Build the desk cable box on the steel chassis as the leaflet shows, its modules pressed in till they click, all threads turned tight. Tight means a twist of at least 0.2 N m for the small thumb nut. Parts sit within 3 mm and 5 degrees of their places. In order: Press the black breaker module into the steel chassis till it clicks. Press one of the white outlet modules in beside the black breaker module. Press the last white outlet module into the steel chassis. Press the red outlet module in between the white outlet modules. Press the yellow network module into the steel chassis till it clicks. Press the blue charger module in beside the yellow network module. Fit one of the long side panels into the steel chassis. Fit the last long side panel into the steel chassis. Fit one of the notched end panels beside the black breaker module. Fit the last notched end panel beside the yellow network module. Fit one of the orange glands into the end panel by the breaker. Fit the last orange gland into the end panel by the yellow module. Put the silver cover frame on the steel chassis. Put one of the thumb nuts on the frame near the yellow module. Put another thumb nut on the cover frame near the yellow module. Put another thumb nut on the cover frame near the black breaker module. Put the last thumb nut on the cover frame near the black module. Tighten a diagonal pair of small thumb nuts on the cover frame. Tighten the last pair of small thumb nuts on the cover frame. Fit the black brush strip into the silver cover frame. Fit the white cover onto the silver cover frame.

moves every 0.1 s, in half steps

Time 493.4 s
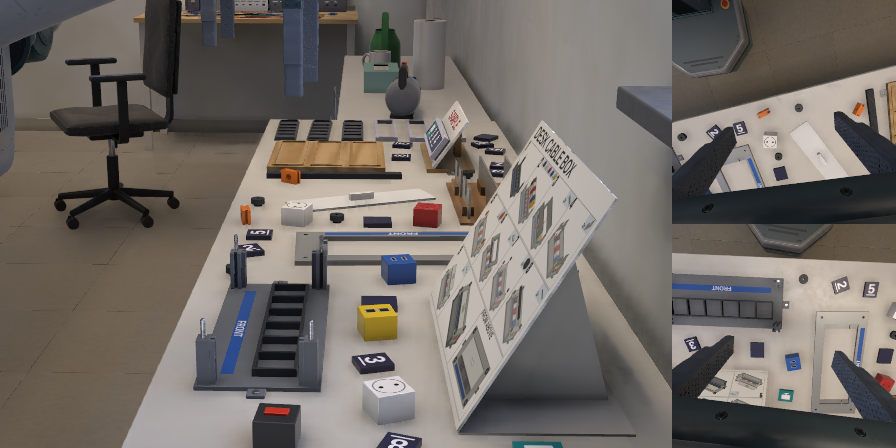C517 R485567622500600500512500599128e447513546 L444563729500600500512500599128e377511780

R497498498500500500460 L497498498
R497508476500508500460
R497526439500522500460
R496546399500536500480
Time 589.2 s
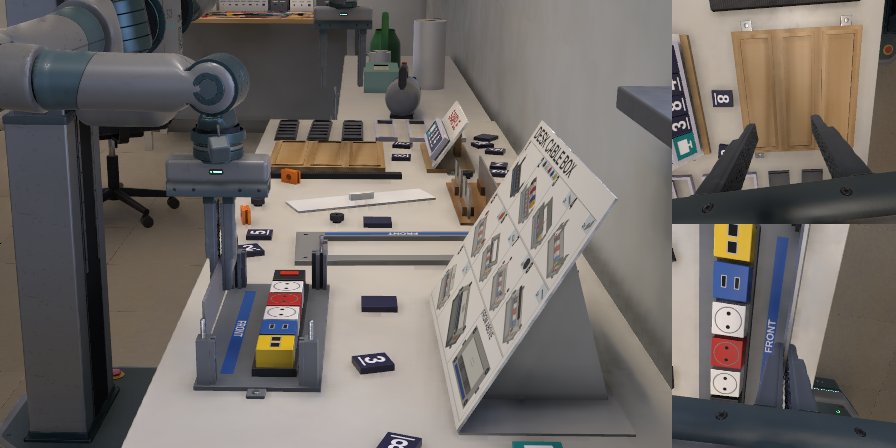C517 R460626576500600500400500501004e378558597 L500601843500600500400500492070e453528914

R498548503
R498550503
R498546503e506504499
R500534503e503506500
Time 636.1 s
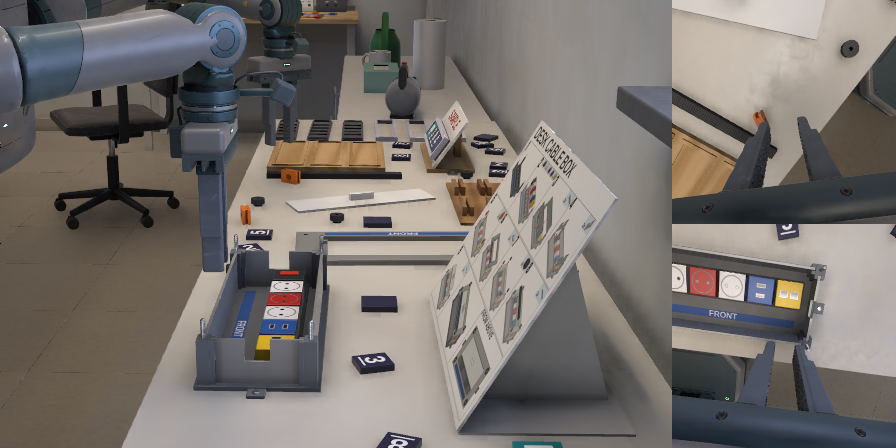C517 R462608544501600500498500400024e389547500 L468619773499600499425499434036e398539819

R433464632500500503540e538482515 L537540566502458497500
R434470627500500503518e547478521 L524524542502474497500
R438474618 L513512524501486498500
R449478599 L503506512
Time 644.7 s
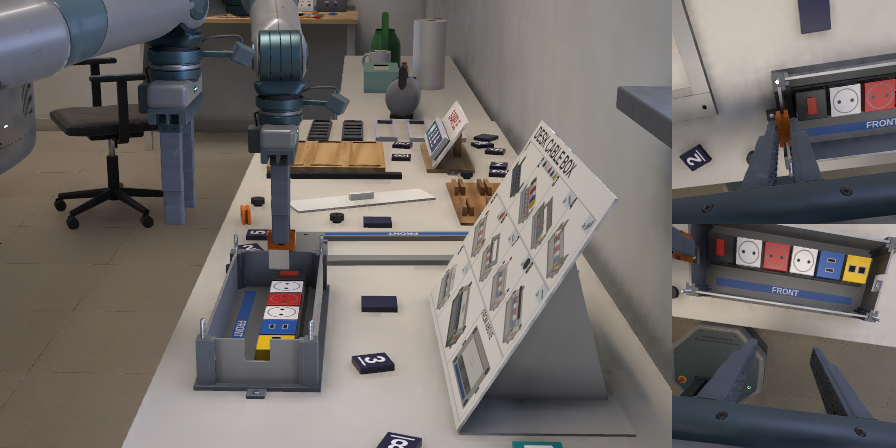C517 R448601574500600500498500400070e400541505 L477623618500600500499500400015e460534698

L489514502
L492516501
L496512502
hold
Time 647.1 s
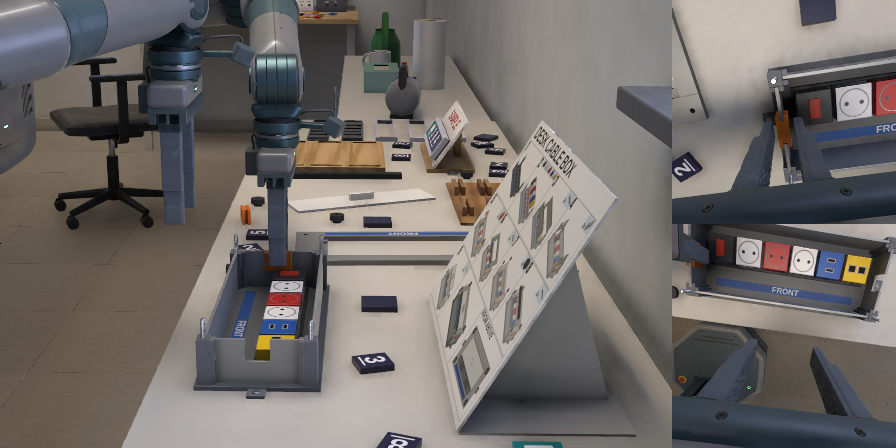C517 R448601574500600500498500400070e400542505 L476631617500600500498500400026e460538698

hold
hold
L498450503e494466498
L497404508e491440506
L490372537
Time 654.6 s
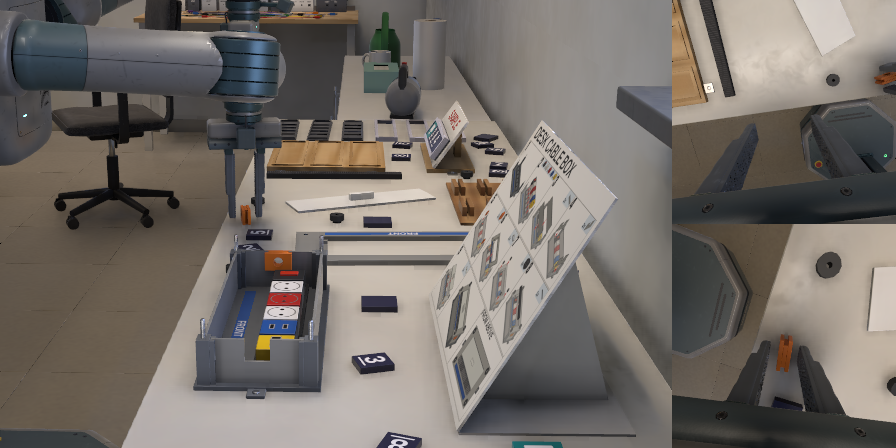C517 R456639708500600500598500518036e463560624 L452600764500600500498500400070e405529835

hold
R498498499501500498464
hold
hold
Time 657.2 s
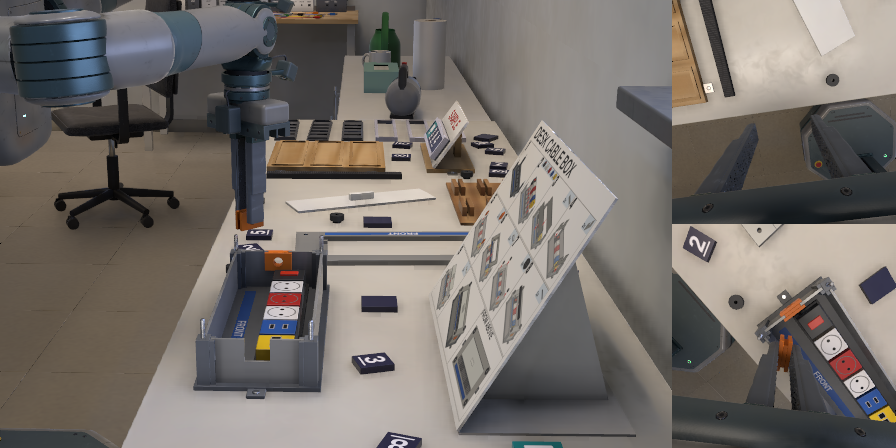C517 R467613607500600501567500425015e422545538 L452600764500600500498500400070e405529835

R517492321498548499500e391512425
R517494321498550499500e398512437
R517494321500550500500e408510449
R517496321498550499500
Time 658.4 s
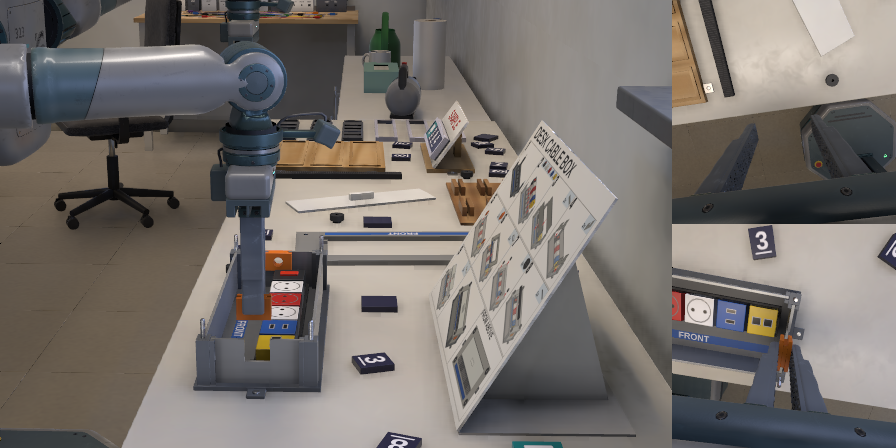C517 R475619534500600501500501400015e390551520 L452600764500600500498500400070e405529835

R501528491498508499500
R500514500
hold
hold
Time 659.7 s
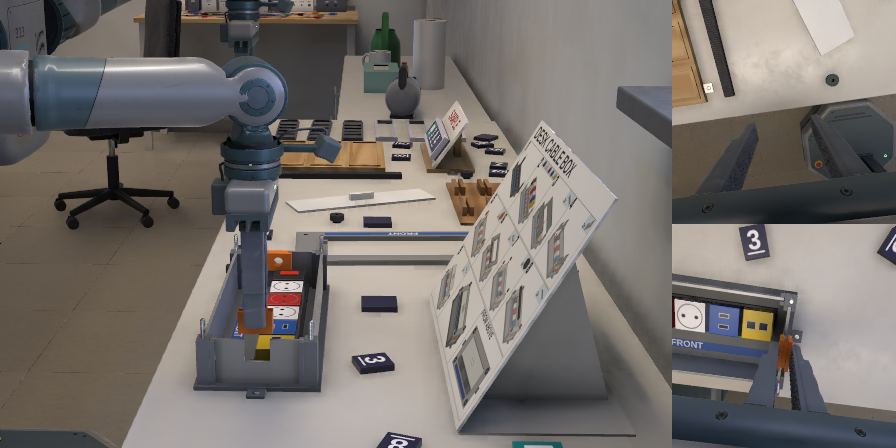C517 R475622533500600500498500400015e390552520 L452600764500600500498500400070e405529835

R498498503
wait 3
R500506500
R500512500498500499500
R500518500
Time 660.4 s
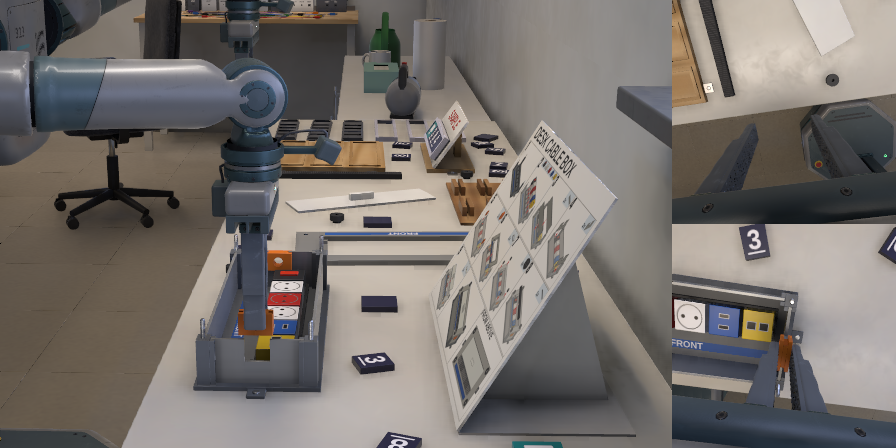C517 R475623534500600500498500400015e390552520 L452600764500600500498500400070e405529835

R500520500
hold
hold
hold
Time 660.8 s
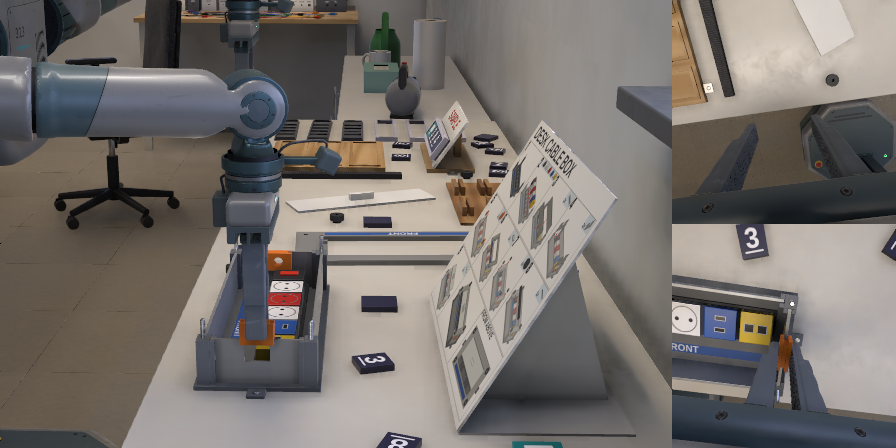C517 R475625533501600500498500400015e391553520 L452600764500600500498500400070e405529835

hold
hold
R497514500
R497528500
R497536500
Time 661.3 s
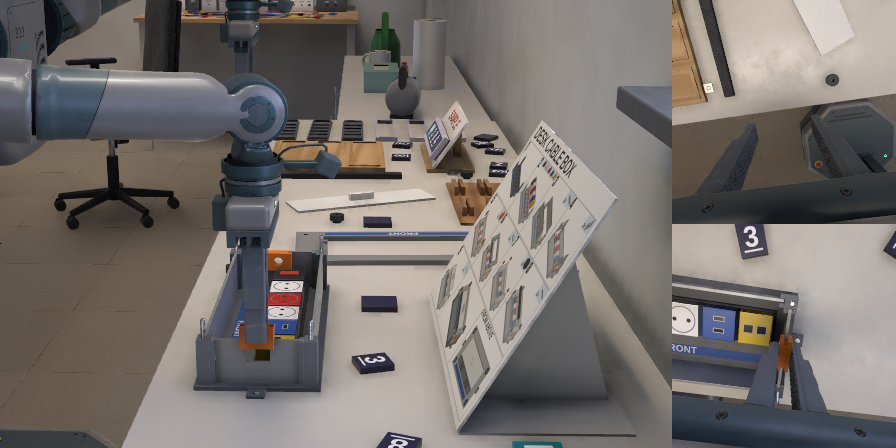C517 R475627533501600500498500400015e391553520 L452600764500600500498500400070e405529835

R499530502
R499518502
hold
hold
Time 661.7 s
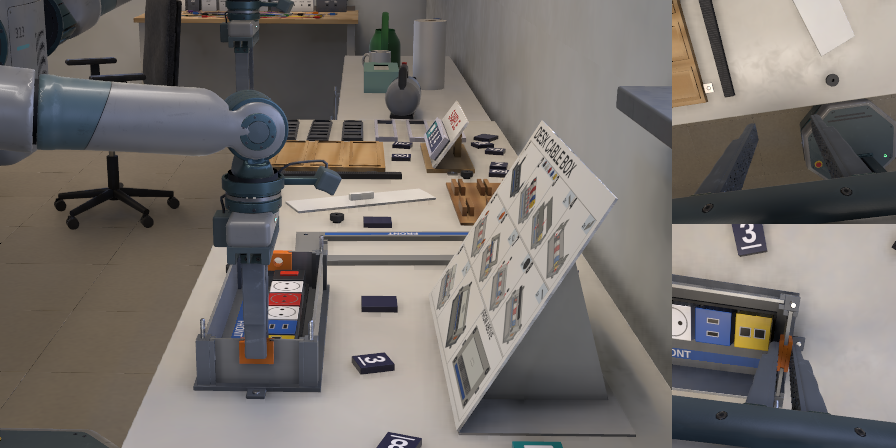C517 R475631533501600500498500400015e391554520 L452600764500600500498500400070e405529835

hold
hold
R497500500500500500511
hold
R497498500
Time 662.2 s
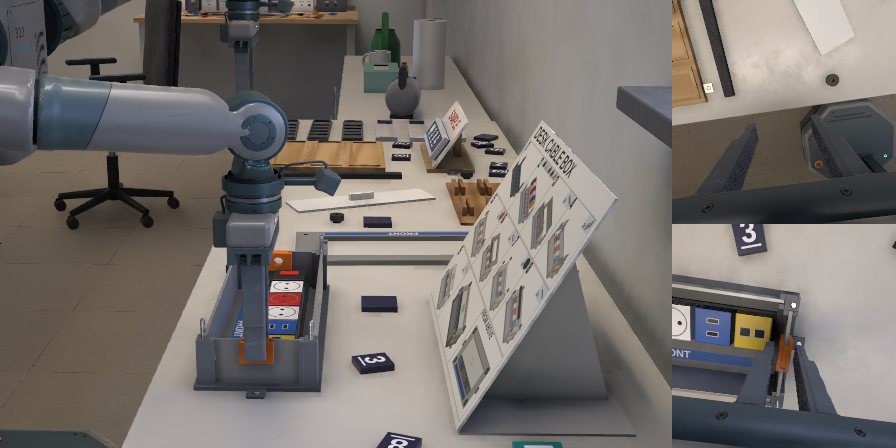C517 R475631533500600500498500400026e391554520 L452600764500600500498500400070e405529835

R499496502
hold
hold
hold
R499448502
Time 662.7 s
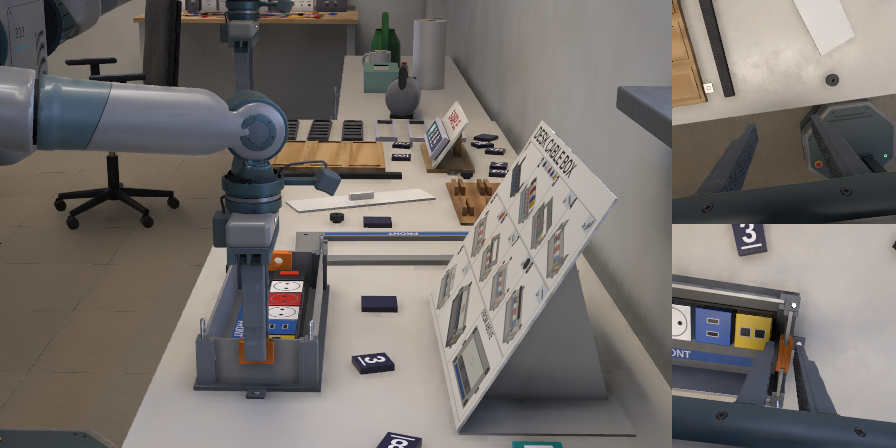C517 R475631534501600500498500400026e391554520 L452600764500600500498500400070e405529835

R500400507500494500500
R506372536500468500500
R513382575500438500500e532466513
R521422618499414502500e557472523
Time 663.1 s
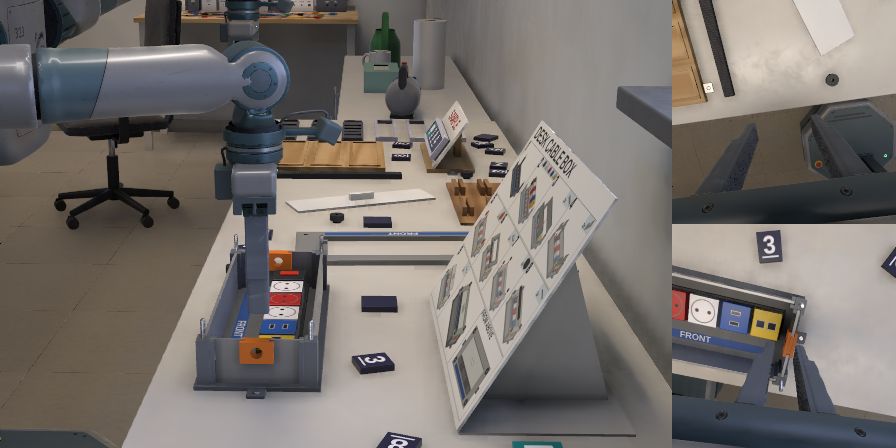C517 R476616538501600500511500401026e392550521 L452600764500600500498500400070e405529835

R529460649499402502524e571474531
R532488665499398502500
R534500672500398500500
R533504674502398501500
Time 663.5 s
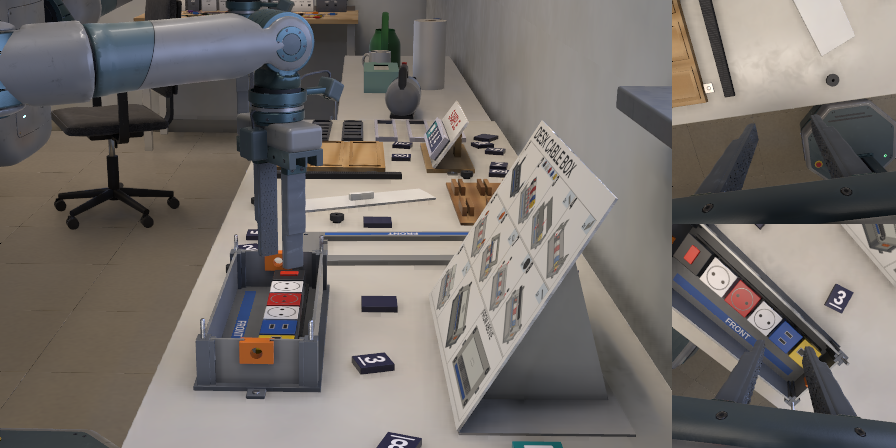C517 R481611562501600499561499421050e404547526 L452600764500600500498500400070e405530835

R533506674502398501500
R532508675502398501500
R534508676500398500500e610496581
R532512675500400500500e611494592
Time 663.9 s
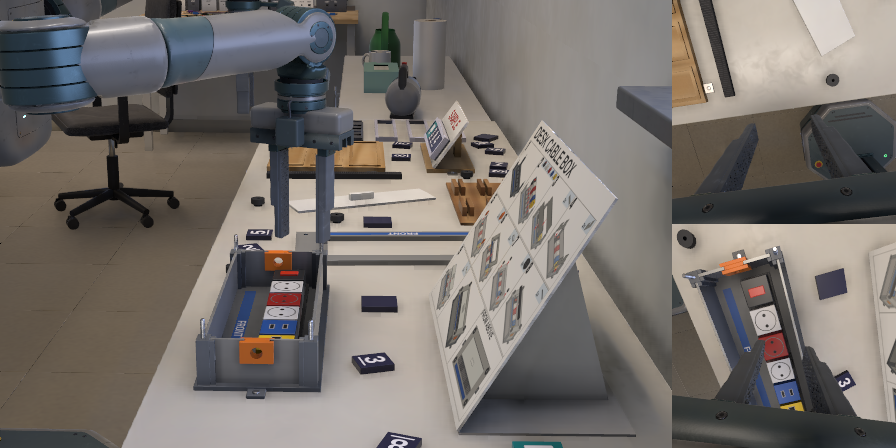C517 R487612589500600499594500466050e420547536 L452600764500600500498500400070e405530835

R533514674500400500500
R533518674502400501500
R534522672502398501500
R534526672503398500500
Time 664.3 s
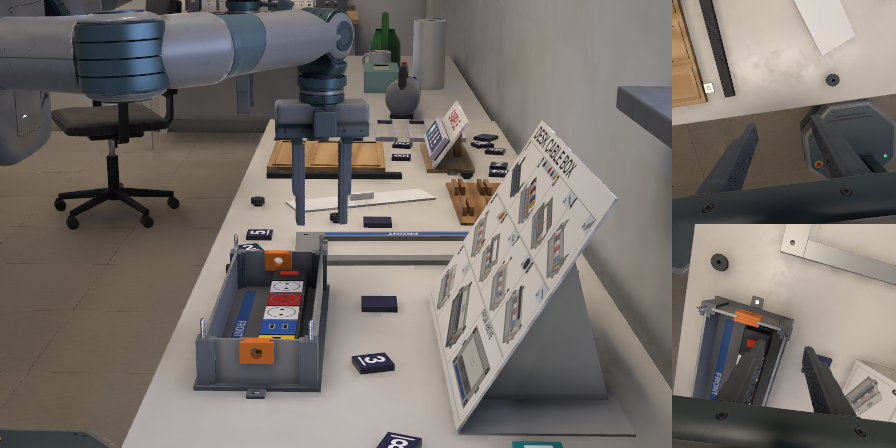C517 R493615617500600499598500521050e438547553 L452600764500600500498500400070e405529835

R533528671501398498500
R533530671501398498500e584518636
R533530671501398498500e577516643
R533532671501398498500
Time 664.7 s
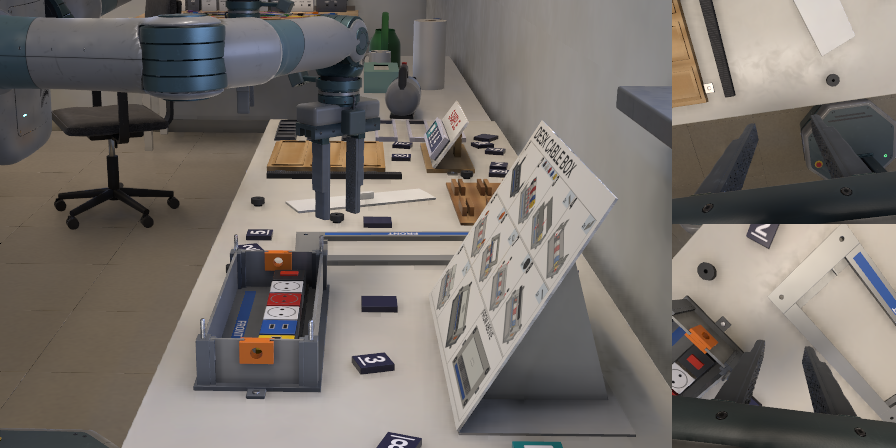C517 R499620644500600499572501570050e452549574 L452600764500600500498500400070e405529835

R534530669501398498500
R533530664500402500500
R530528654500408500500
R524522625501424498500
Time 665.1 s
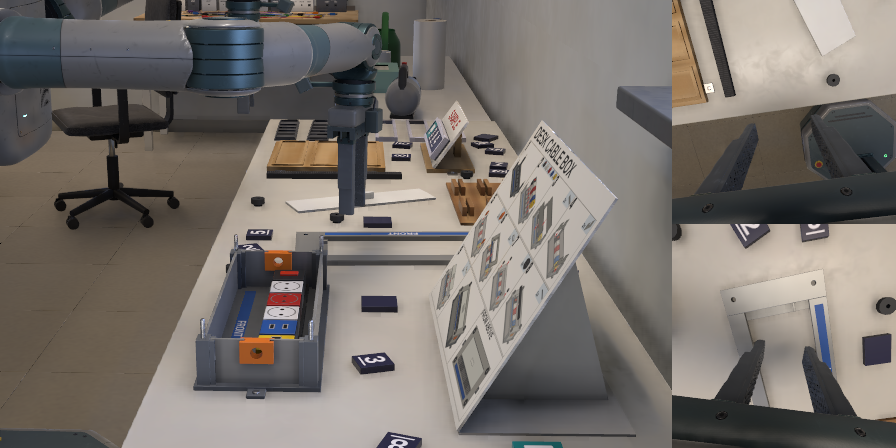C517 R505625670499600499525501597050e461553598 L452600764500600500498500400070e405529835

R517516593501442498500
R511508557502462497500
R507504532
hold
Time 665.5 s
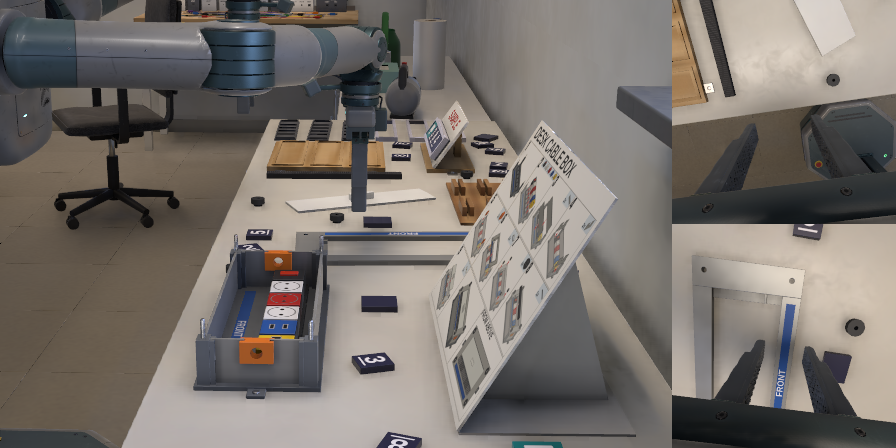C517 R507628683500600499499501600050e463555610 L452600764500600500498500400070e405529835

hold
hold
R498498499500500500500
hold
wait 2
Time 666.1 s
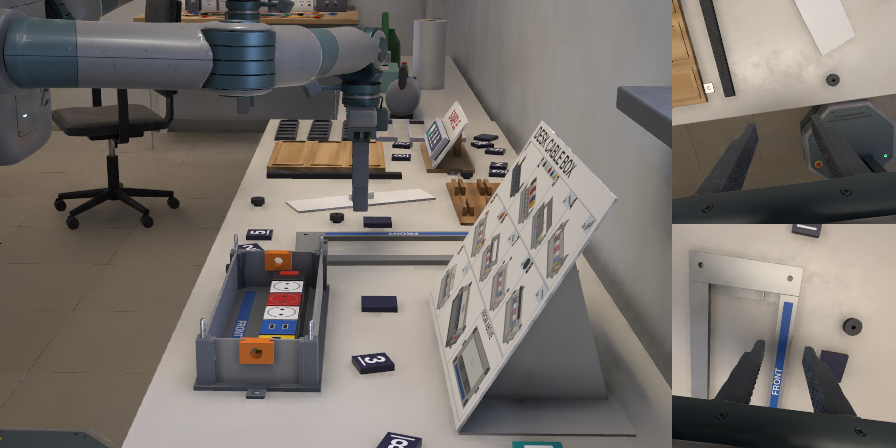C517 R507628684500600500498500600050e463555611 L452600764500600500498500400070e405529835

hold
R497498498
R498498496
hold
R498498496
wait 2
R524510497
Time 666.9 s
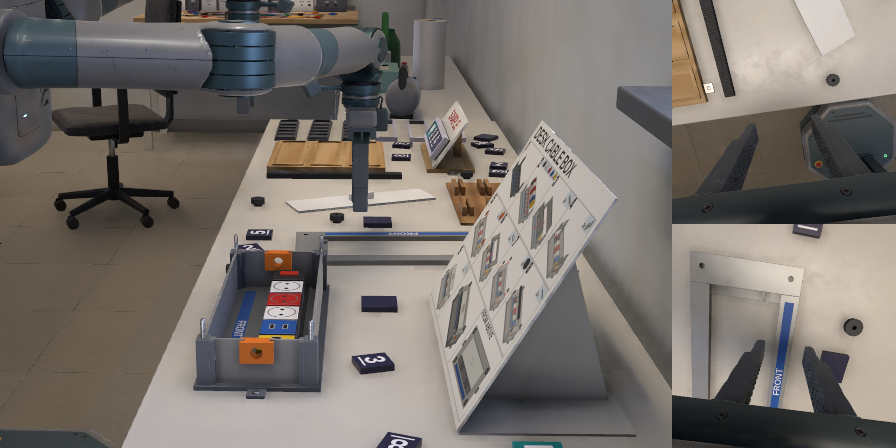C517 R507628683500600500498500600050e463555611 L452600764500600500498500400070e405529835

R553522498500498500500
R583534500
R595542501
R583548500
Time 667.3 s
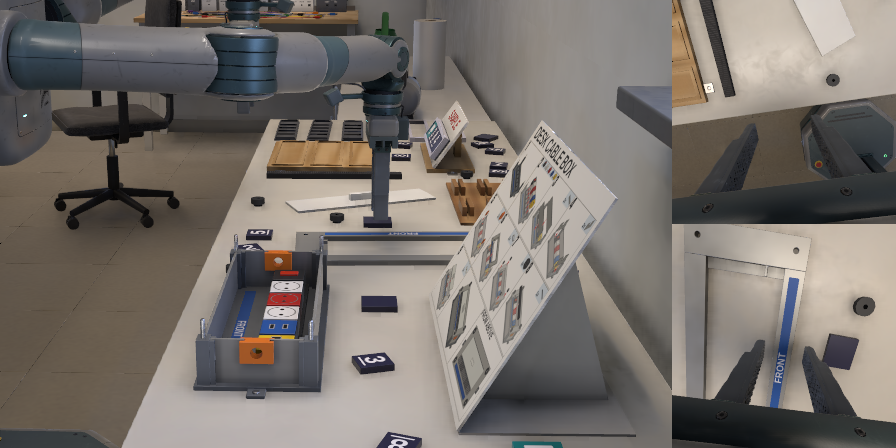C517 R516631684499600500497500600050e463558619 L452600764500600500498500400070e405529835

R560554499
R534548497
R515540496
R504524498
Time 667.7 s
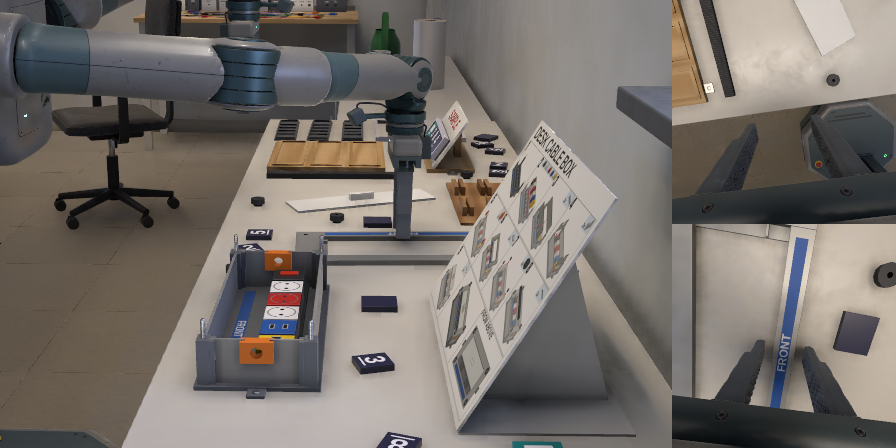C517 R526640684499600500497500600050e463563627 L452600764500600500498500400070e405529835

R500512497501500498500
R498502499
hold
hold
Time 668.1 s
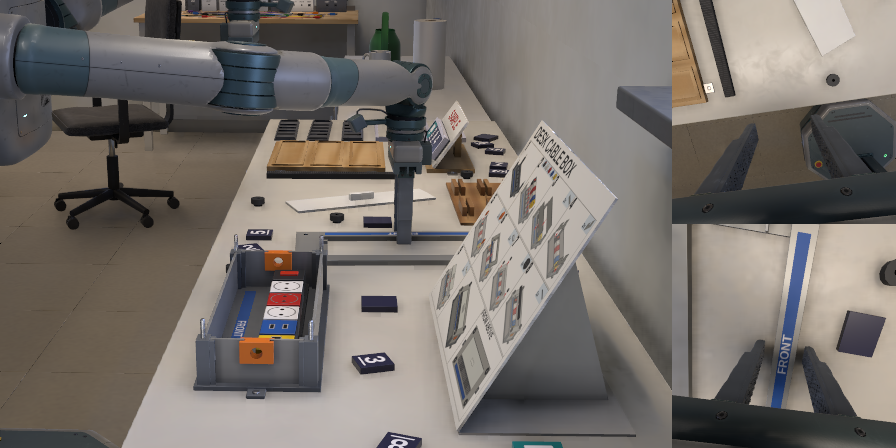C517 R526642684500600500497500600050e463564627 L452600764500600500498500400070e405529835

R498498499500500500460
R498498499500500500460
R498498499500500500460
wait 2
R497498498
hold
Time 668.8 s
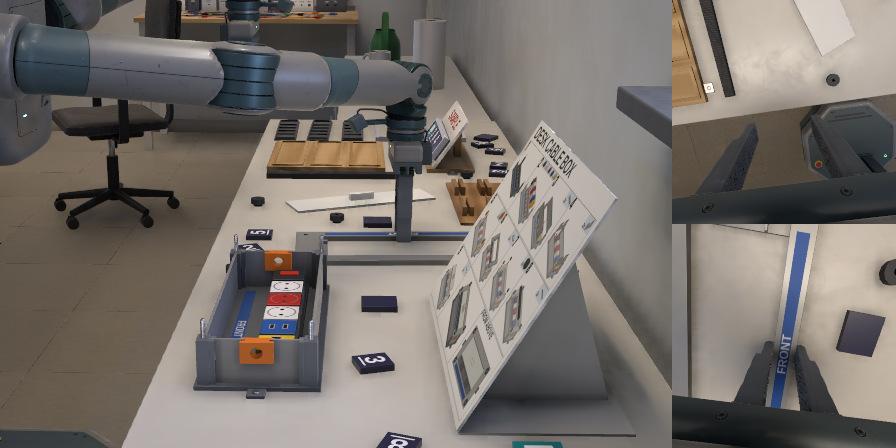C517 R526642684500600500497500600028e463564627 L452600764500600500498500400070e405529835

hold
hold
R497474498
R497450498500504500500
R493420490500532500500
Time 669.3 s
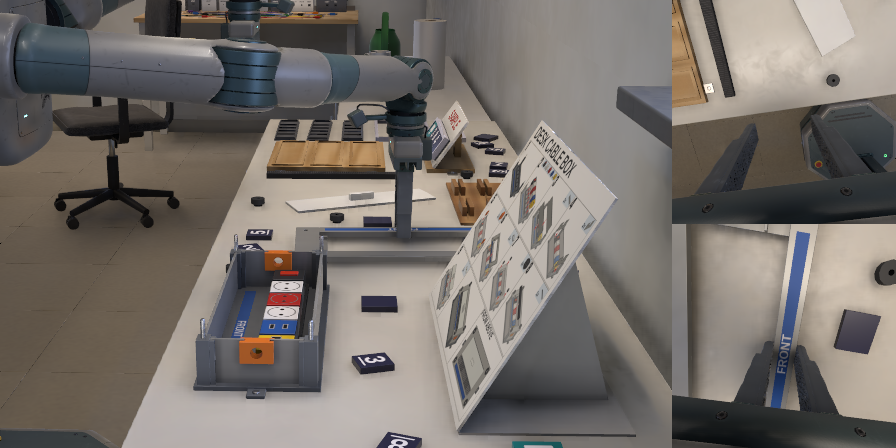C517 R526640684500600501497499600028e463563626 L452600764500600500498500400070e405529835

R486404478498564499500
R475400463498588499500
R467404447498596499500
R459414434499600502500
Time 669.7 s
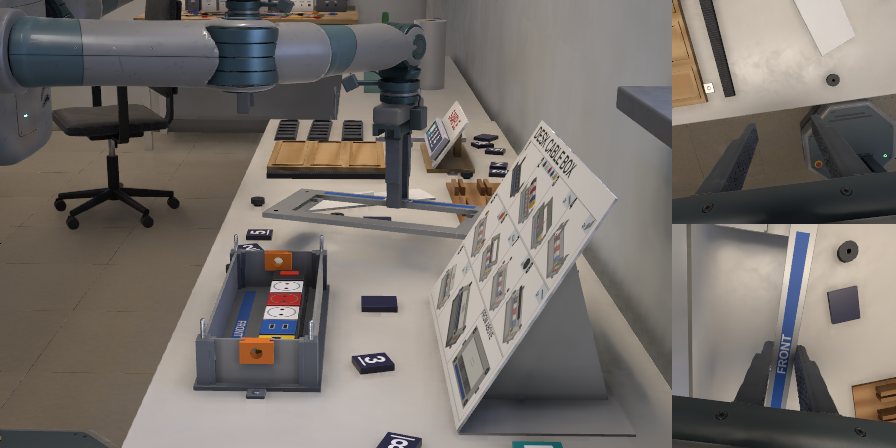C517 R523624678501600500543499590028e463554618 L452600764500600500498500400070e405529835

R453424425499602502500
R449432420500602503500
R447438416499602502500
R447444413499602502500
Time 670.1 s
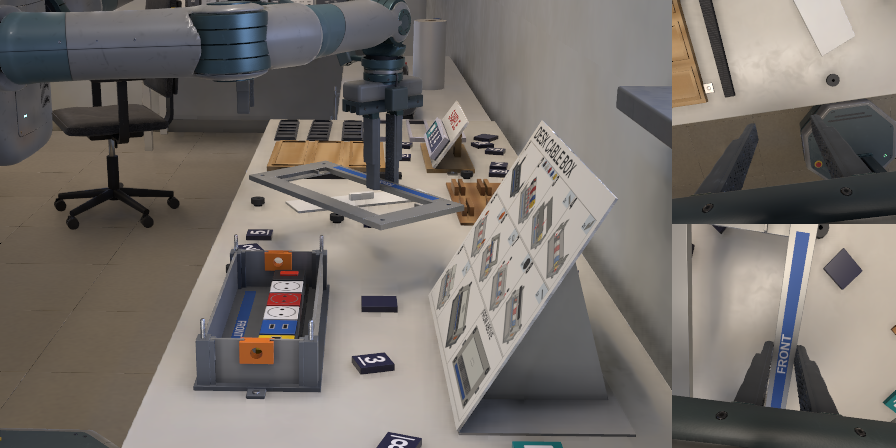C517 R516615668501600501582499558028e461548601 L452600764500600500498500400070e405529835

R443450410499602502500e473466404
R442458409500602503500e470472405
R440464408500602503500e466472407
R440474405500604503500e461480406
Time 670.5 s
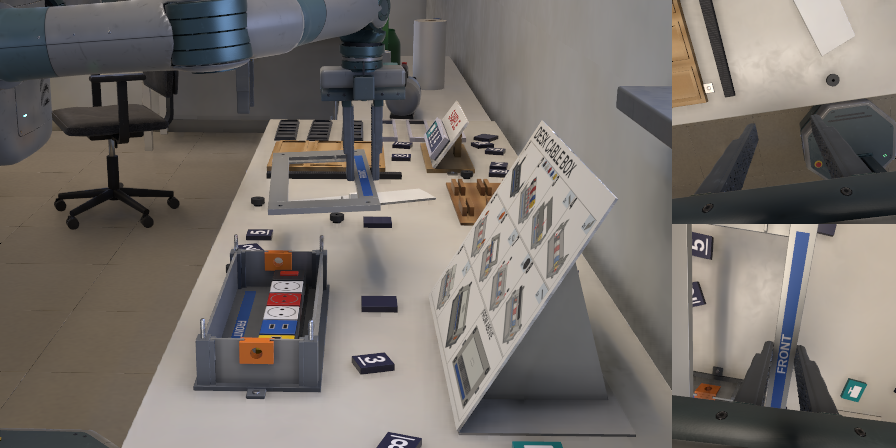C517 R507608652502600500600498497028e456543585 L452600764500600500498500400070e405529835

R439480403500604503500e459482409
R439488403500604503500
R439492403502602504500
R439494403502602504500
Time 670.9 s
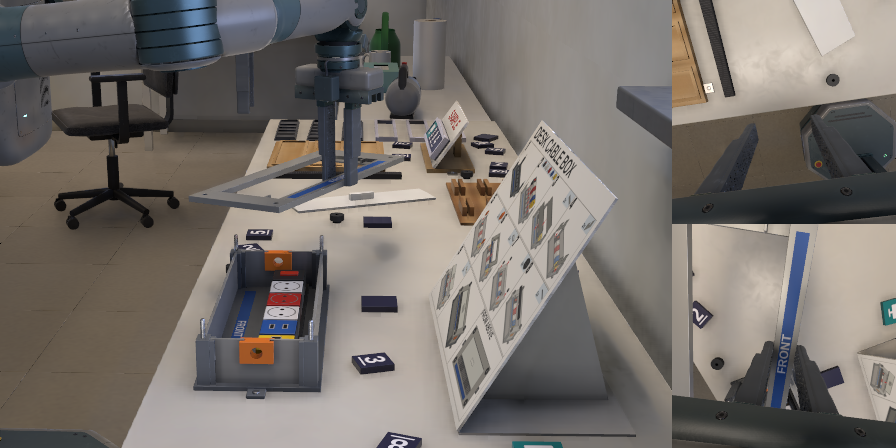C517 R498606637502600500582499443028e449540569 L452600764500600500498500400070e405530835

R439496403502602504500
R438498404500602503500
R438498404500602503500
R438498404500602503500e434498421
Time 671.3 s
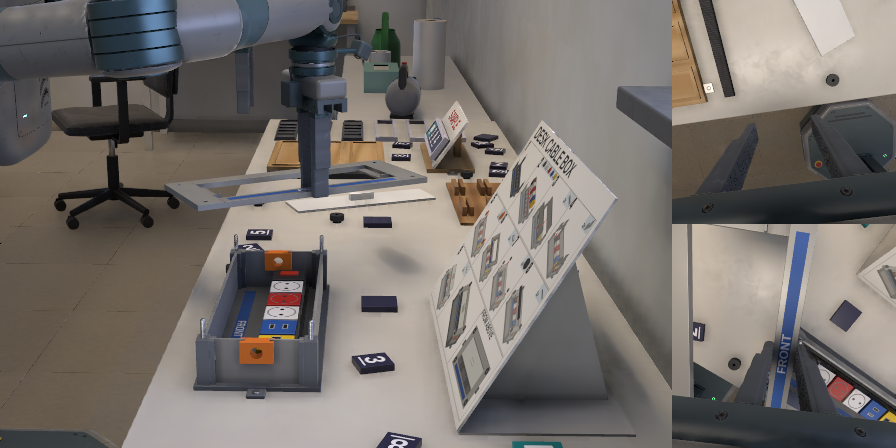C517 R488607622501600499537499407028e439540555 L452600764500600500498500400070e405530835

R440498405502602501500e430498423
R440498405502602501500e426498425
R439498407502602501500e421504424
R439498407502604501500e421504431
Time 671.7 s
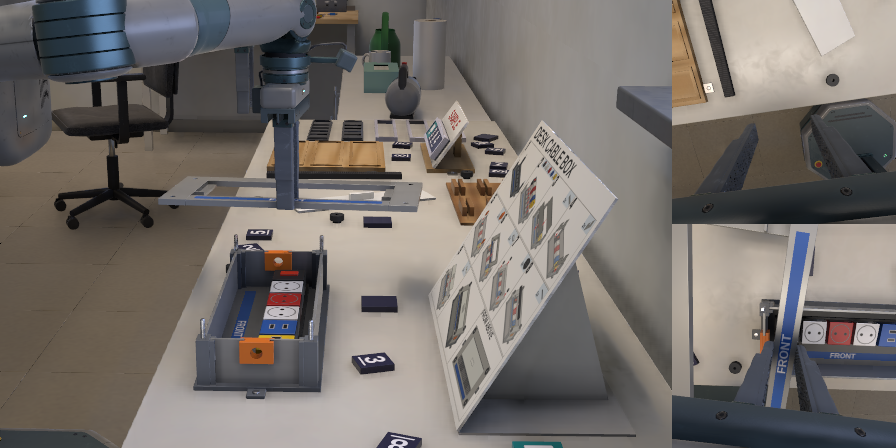C517 R479607607501600499481499402028e427540543 L452600764500600500498500400070e405530835

R439498407502604501500e415508430
R440498405502602501500e415508437
R440498405502602501500e411510439
R440500405503602500500
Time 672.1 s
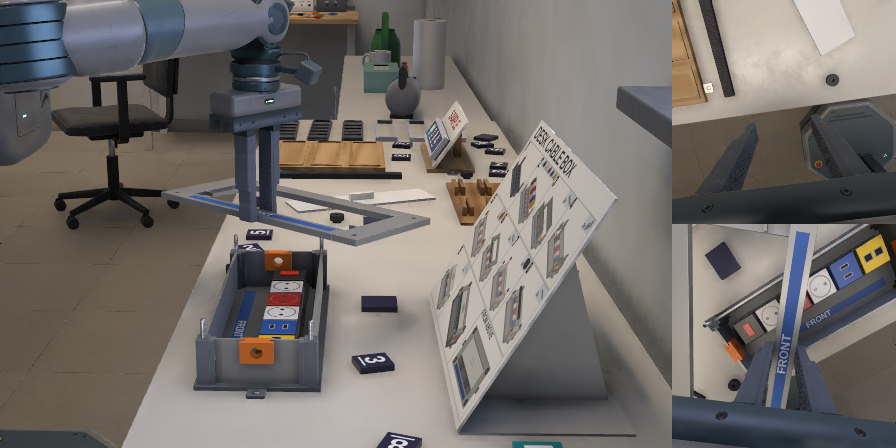C517 R470607592500600499430499428028e413541532 L452600764500600500498500400070e405530835

R440502408503602500500
R442518412501602498500
R448534421500600500500
R462548443500584500500
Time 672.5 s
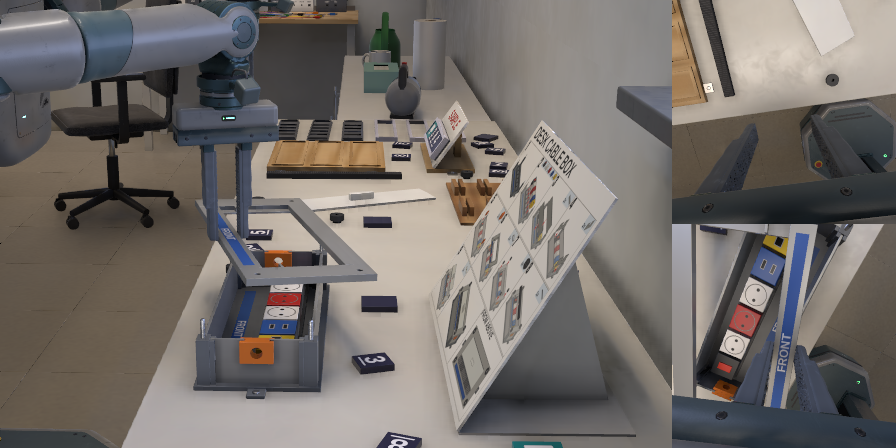C517 R461611578500600500403500477028e398544524 L452600764500600500498500400070e405530835

R477552467500564500500
R490542486501540498500
R496526495500522497500
hold
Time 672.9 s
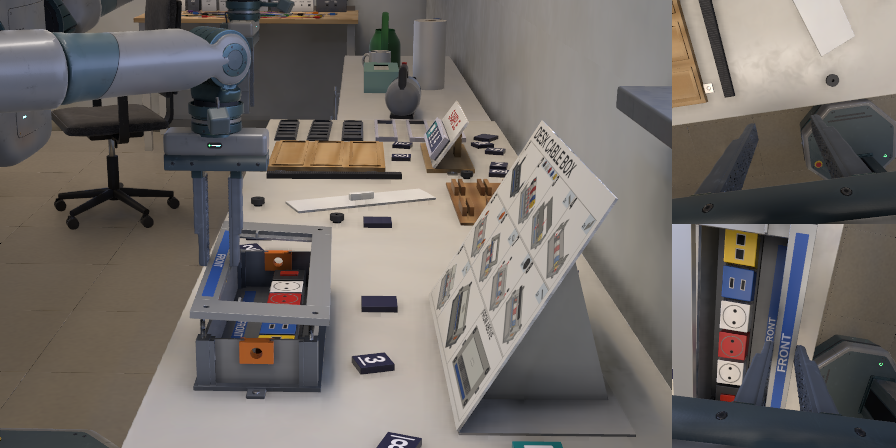C517 R460618575500600500400500500028e394548522 L452600764500600500498500400070e405530835

hold
R497500500
hold
hold
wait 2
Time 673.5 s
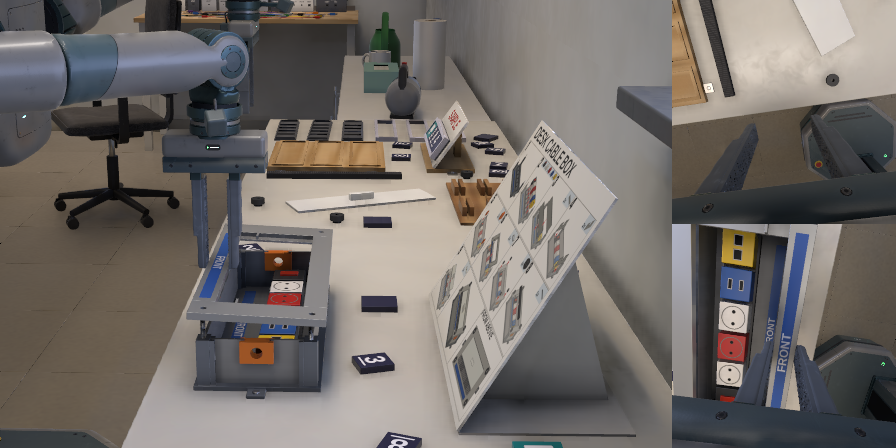C517 R459618575500600499400500501028e394548522 L452600764500600500498500400070e405530835

R499504502501500491500
R498510503502502484500
R498516503
R498516503e486500495
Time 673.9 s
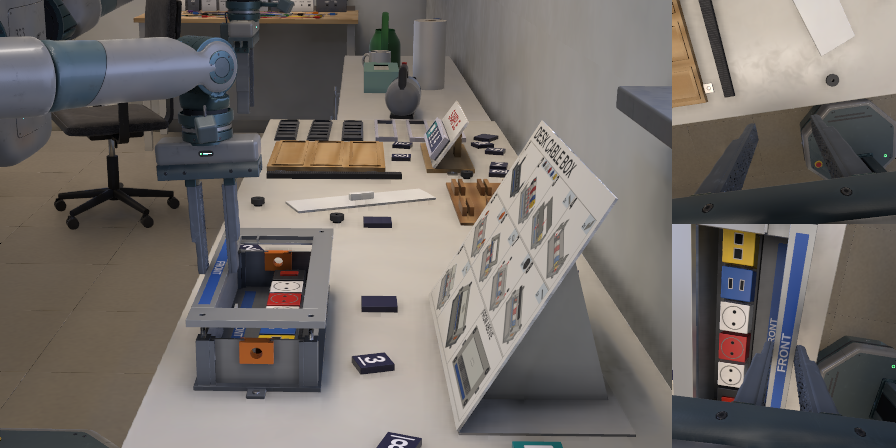C517 R459621575506600500400506502028e391549520 L452600764500600500498500400070e405530835

R499510502
R500504503501500496500
R499498502
hold
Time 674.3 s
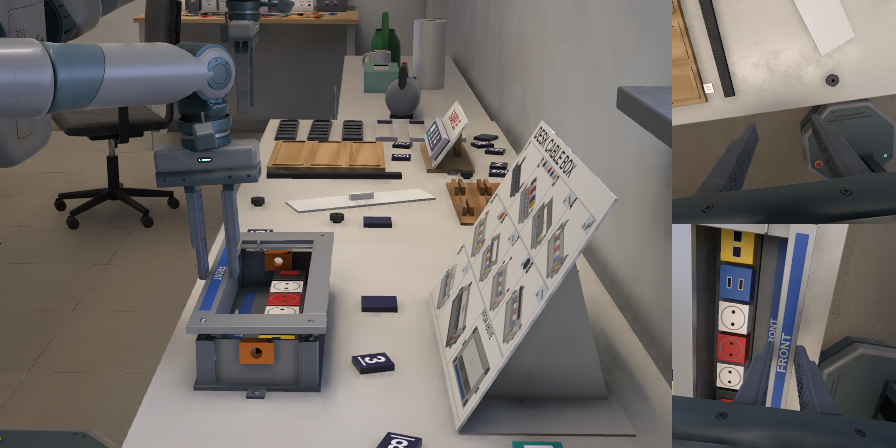C517 R459622576507600500400507502028e390549520 L452600764500600500498500400070e405530835

hold
R499496502500500497500
hold
hold
R498508499e504494501 Le507494497
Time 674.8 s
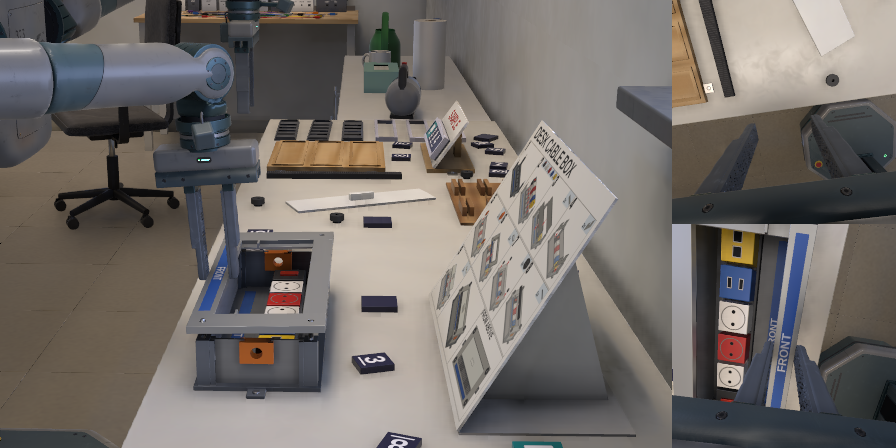C517 R459622576507600500400507502028e390549520 L452600764500600500498500400070e405530835

R498520499
R498524499
R497522500
R499512502
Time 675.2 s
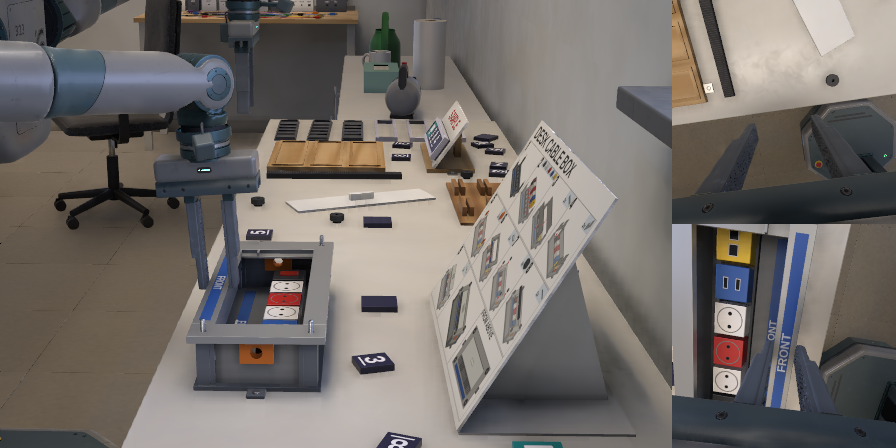C517 R459625575507600500400507502028e390549520 L452600764500600500498500400070e405529835

hold
hold
hold
R497504500
R498502499500500500514
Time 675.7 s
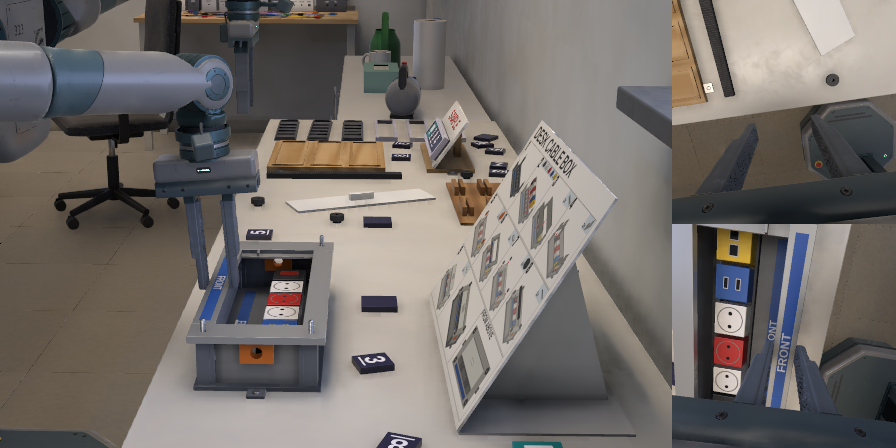C517 R459625575508600500400508502028e390549520 L452600764500600500498500400070e405529835

R498500499
hold
hold
hold
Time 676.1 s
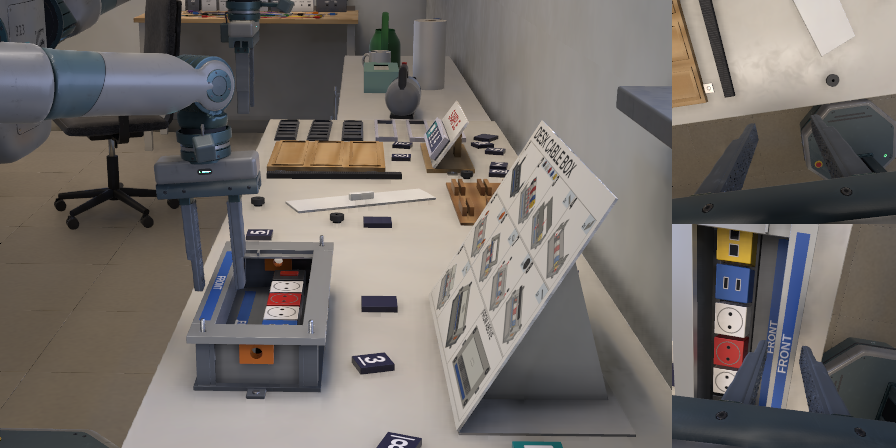C517 R460626575507600500400507502042e390549520 L452600764500600500498500400070e405529835

hold
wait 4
R498498503
hold
hold
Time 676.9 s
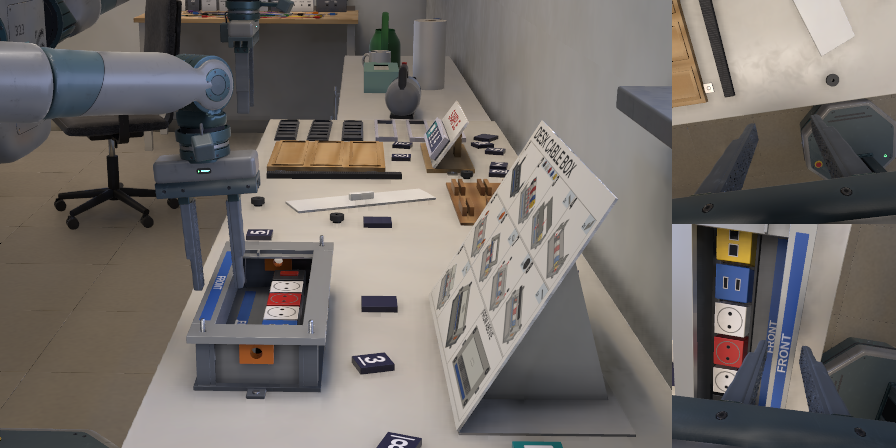C517 R459626576507600500400507502042e390549520 L452600764500600500498500400070e405529835

hold
hold
R497486500
R499470504
R506442529500494500500
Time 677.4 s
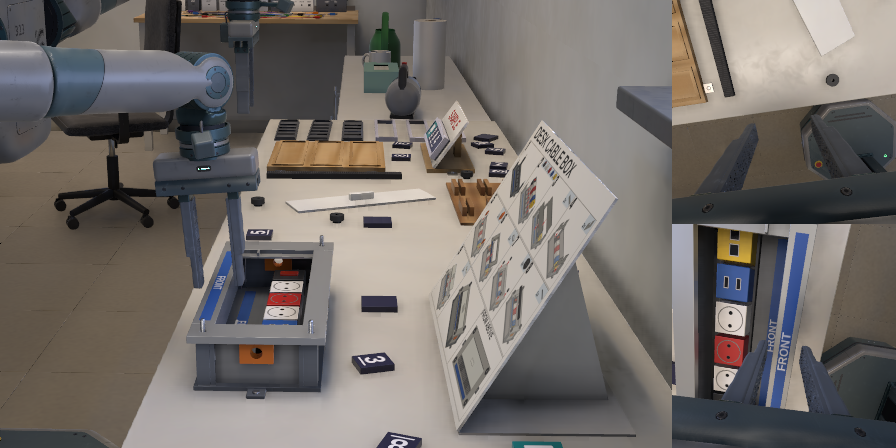C517 R459624576507600500400507502042e390549520 L452600764500600500498500400070e405529835

R516422563499486502500
R529432607499480502500e601456548
R538456640498478503504
R543482661498476503500
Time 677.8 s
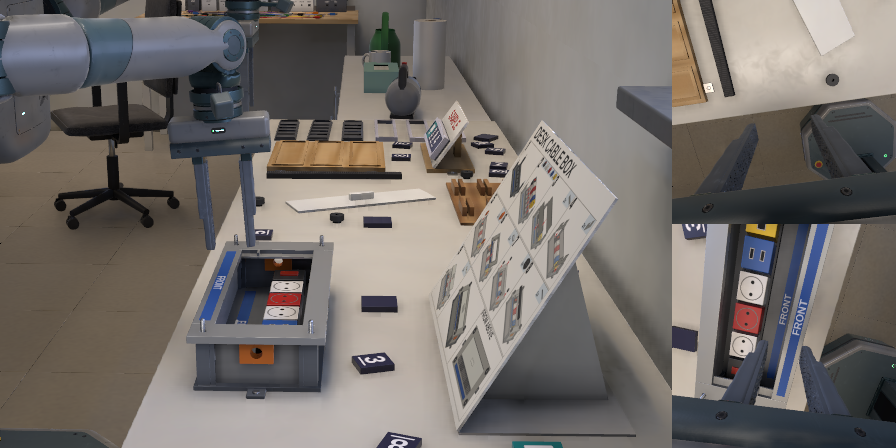C517 R463614589507600500400507493045e402543526 L452600764500600500498500400070e405529835

R544496669499476502500
R544506672500476503500e649482611
R544510672502476501500e643486624
R544516672500476503500e635494631
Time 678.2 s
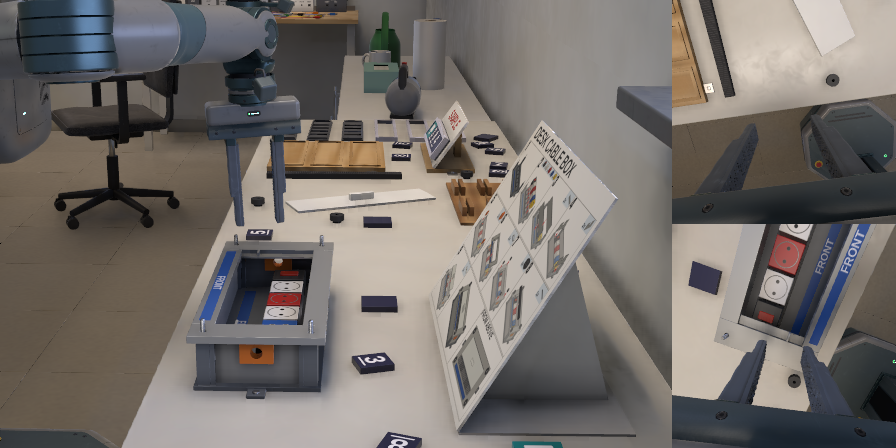C517 R471615616505600500402505480046e426539542 L452600764500600500498500400070e405529835

R544520672500476500500e625500638
R544522672502476501500e615506646
R546524670502478501500
R546524670502478501500
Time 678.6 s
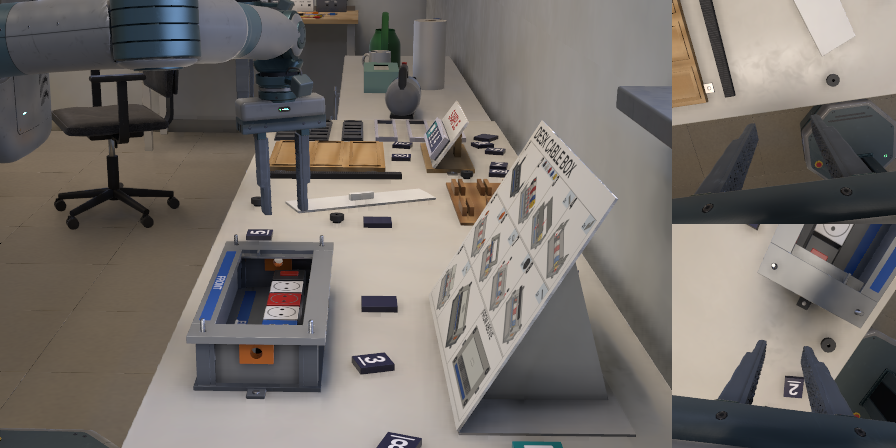C517 R478618639503600500405503469046e445539564 L452600764500600500498500400070e405529835

R546524670502476501500
R544524669502476501500
R546522670502476501500
R546522670500476500500
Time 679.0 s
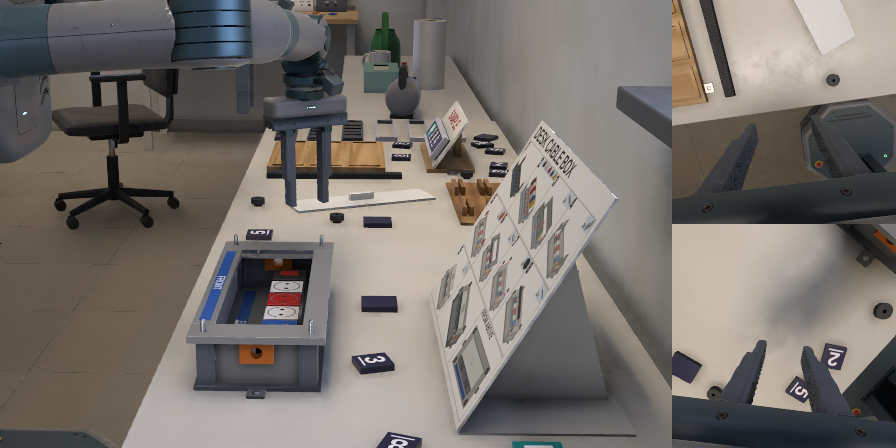C517 R486622670501600500410501456046e458543590 L452600764500600500498500400070e405529835

R545522667500476500500
R544522662500478500500
R541522649502480501500
R535516623503482500500
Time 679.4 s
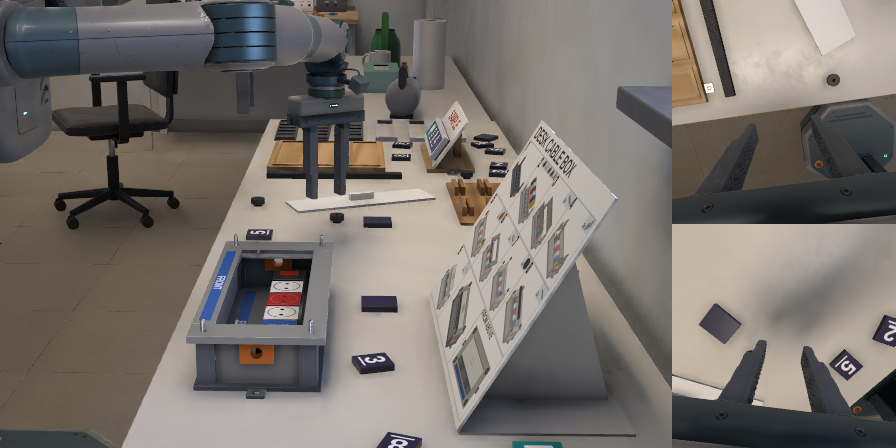C517 R493626693500600499416499446046e463547618 L452600764500600500498500400070e405529835

R525512592503486500500
R518506557
R511502530
R505500513
